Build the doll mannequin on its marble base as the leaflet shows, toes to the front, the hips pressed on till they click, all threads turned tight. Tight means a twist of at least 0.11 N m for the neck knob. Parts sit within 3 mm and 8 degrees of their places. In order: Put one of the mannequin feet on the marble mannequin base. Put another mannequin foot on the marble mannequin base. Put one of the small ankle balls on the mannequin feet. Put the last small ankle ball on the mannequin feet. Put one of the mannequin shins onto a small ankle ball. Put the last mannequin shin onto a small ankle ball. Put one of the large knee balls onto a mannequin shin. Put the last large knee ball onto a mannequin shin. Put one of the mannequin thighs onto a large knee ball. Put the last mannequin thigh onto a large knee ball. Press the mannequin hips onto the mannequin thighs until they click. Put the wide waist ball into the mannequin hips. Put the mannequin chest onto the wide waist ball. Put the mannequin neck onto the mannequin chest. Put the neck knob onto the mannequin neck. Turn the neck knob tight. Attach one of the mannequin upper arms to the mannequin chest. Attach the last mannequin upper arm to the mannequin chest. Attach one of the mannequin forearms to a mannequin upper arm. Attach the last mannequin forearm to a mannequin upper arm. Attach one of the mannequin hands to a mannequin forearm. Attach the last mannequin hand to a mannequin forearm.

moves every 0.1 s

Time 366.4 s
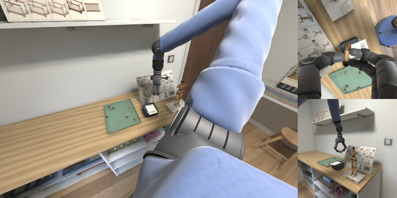C540 R517626420499600499493499400009t500483658i515514661m485514660e597481375 E444540

R554466507500485499500
R555465507500485499500
R554466507500485499500
R554466507500486499500
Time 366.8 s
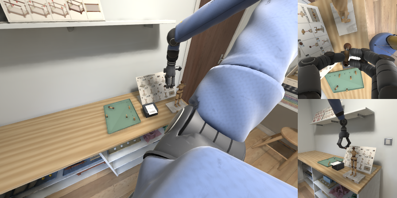C540 R541611424500600500516500401009t500483658i515514661m485514660e604467355 E444540

R554467507500488499500
R554467507500489499500
R555471506500489499500
R557477507500490499500
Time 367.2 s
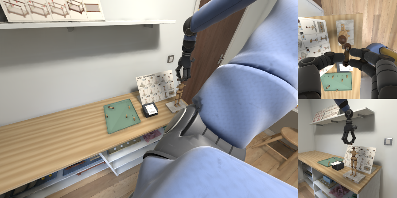C540 R565598428500600500533500406009t500483658i515514661m485514660e608458338 E444540

R555495507500493499500e522513492
R548511506500495499500e538535502
R529523504e527533511
R510524501
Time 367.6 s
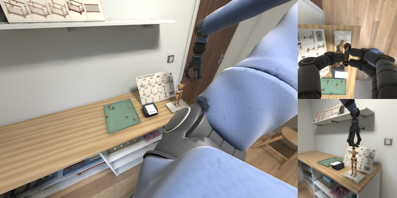C540 R582604430499600499539500408009t500482658i515514661m485514660e618467335 E444540

R499513499
R497502498500500499500
hold
R499499498
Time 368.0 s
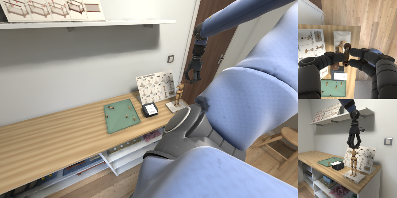C540 R583606430500600499539499408009t500482658i515514661m485514660e620468337 E444540

R500500500
R501502506i500496497m500496498
R501505511501499500500
R501507514501498500500
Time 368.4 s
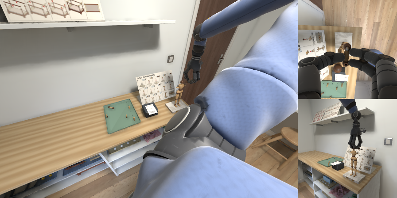C540 R583608434500600500540500408009t500482659i515514660m485514660e619469339 E444540

R501508514501498500500
R501508514
R501506511501499500500
R500505505
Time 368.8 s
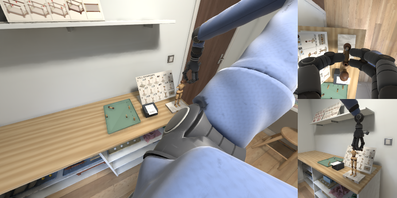C540 R583612439500600500542500409009t500482659i515514660m485514660e618472345 E444540

R500504500
R500503498
R499502499
R499502499
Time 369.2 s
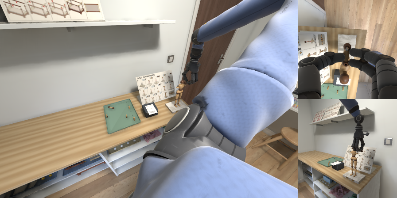C540 R583614440500600500542500409009t500482659i515514660m485514660e618474346 E444540

R500502499
R500501499
R500501498
hold
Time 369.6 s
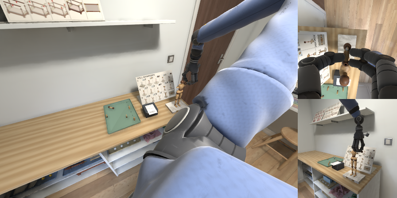C540 R583615439500600501542501409009t500482659i515514660m485514660e618474346 E444540

hold
R500499499
R499504499501498502500
R499509499502496503500t500504499i500497499m500497499
R500506498t500501500i500499500m500499500
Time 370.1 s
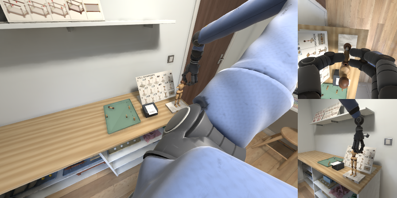C540 R583618440497600502544503410009t500482659i515514660m485514660e620476346 E444540

Rt500499500i500501500m500501500
Rt500497500i500502500m500503500
R499499499t500496500i500504500m500504500
Rt500495500i500505500m500505500
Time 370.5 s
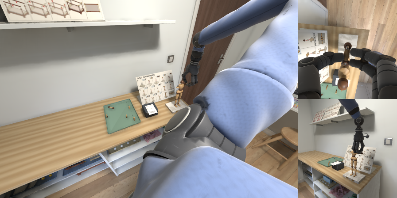C540 R583618439497600502545503411014t500480659i515516660m485516660e620476346 E444540

Ri500505500m500505500
Ri500504500m500504500
hold
hold
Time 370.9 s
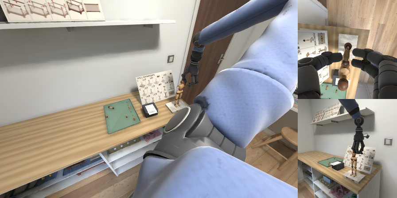C540 R583618440497600502545503411022t500476659i515521660m485521660e620476346 E444540

hold
hold
R499487499
R496473498
R486459497t500501500
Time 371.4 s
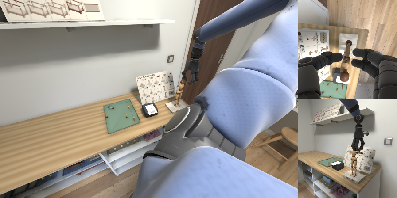C540 R582611439497600502545503411022t500476659i515522660m485521660e619473343 E444540

R473454496500502500500
R456467496500503500500
R443487496499504500500
R438506496499506500500
